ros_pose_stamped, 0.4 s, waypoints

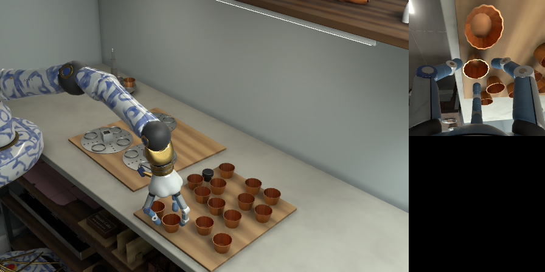R 252 -639 52, 9 -13 -99, 89 -43 14, 61, tips 0 -39 146, 34 19 147, -33 19 147. Base. Camera -453 -1412 917, 63 59 -50, 70 -71 4
pose: {position: {x: 0.2524, y: -0.6388, z: 0.0522}, orientation: {x: 0.847, y: 0.526, z: 0.004, w: 0.079}}
gripper: {position: 0.0613}
thumb: {thumb_x: 0.0000, thumb_y: -0.0386, thumb_z: 0.1462}
index: {index_x: 0.0336, index_y: 0.0193, index_z: 0.1469}
middle: {middle_x: -0.0334, middle_y: 0.0192, middle_z: 0.1468}
base: {forward: 0.0000, left: 0.0000, turn_left: 0.000}

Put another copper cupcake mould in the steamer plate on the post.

pose: {position: {x: 0.2515, y: -0.6382, z: 0.0393}, orientation: {x: 0.846, y: 0.527, z: 0.003, w: 0.081}}
gripper: {position: 0.0609}
thumb: {thumb_x: 0.0000, thumb_y: -0.0388, thumb_z: 0.1462}
index: {index_x: 0.0336, index_y: 0.0192, index_z: 0.1470}
middle: {middle_x: -0.0334, middle_y: 0.0191, middle_z: 0.1464}
base: {forward: 0.0001, left: 0.0002, turn_left: 0.000}
